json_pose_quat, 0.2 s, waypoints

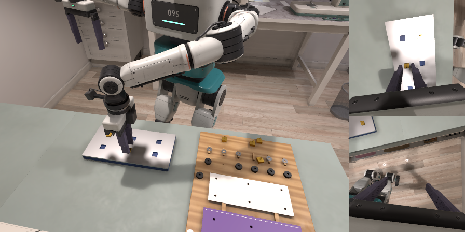R 299 -330 229, 0 0 -100, 0 -100 0, 128. L 554 59 47, 0 0 -100, -94 -35 0, 28. Base. Camera 857 423 587, -64 -38 -67, -51 86 0
{"right": {"position": [0.299, -0.330, 0.229], "rotation": [0.001, -1.000, 0.001, 0.000], "gripper": 0.128}, "left": {"position": [0.554, 0.059, 0.047], "rotation": [0.001, 0.822, -0.570, 0.000], "gripper": 0.028}, "base": [0.000, 0.000, 0.000]}

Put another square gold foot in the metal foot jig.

{"right": {"position": [0.299, -0.330, 0.230]}, "left": {"position": [0.535, 0.082, 0.071], "rotation": [0.001, 0.820, -0.573, 0.000]}}
